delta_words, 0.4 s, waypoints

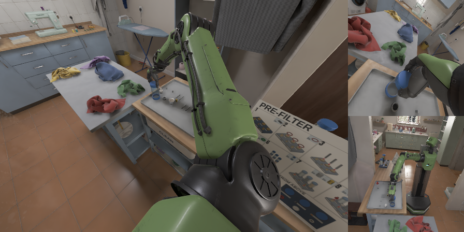R -132 436 672, 0 100 0, -66 0 75, 50, tips 15 14 124, 24 78 125, 6 80 125, -10 41 57. Base. Head -49 48. Camera 563, 0 75 66, 100 0 0

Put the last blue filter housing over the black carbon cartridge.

R left 11 up 32 near 26 ccw 8 tipleft 1 close 15t502526495i499486498m500487497r500500500 B500500500 E500500
